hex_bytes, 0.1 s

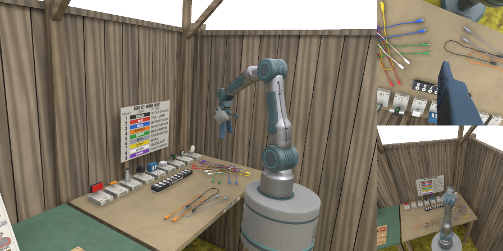R 226 453 1648, 1 100 -5, -54 -3 -84, 90. Base. Camera 1619, 1 23 97, 100 -5 0

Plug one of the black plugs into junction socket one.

80A89688F77B85588E000800800800
